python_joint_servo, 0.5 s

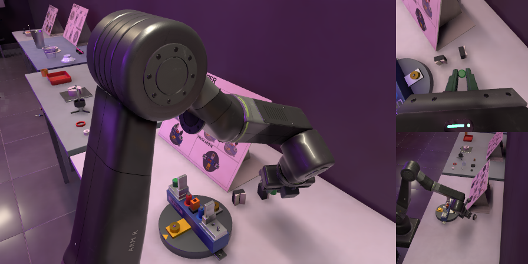R joints -1 29 84 35 52 -75, 590 56 102, 29 46 -84, 85 -53 0, 17. Torso joints 385. Base. Camera 83 -276 613, 53 68 -51, 79 -61 0
arm.servo_j([-0.014, 0.512, 1.470, 0.612, 0.915, -1.317])
arm.gripper.move(0.017)
torso.move(0.385)
base.move(0.000, 0.000, 0.000)

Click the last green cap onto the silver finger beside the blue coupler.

arm.servo_j([-0.049, 0.192, 1.835, 0.599, 0.730, -1.098])
arm.gripper.move(0.000)
